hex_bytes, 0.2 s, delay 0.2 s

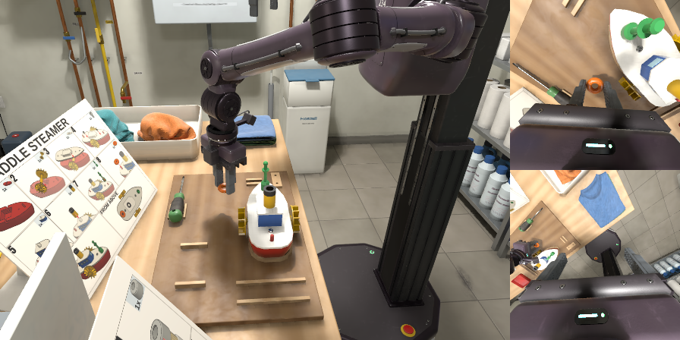R 25 178 1106, 0 100 0, 47 0 88, 110. L -73 516 750, 0 100 0, 67 0 -74, 33. Base. Camera 615, 0 53 85, 100 0 0

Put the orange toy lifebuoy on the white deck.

7F77FC7FD8008008000007949E36DE7FD80870FFFF800800800
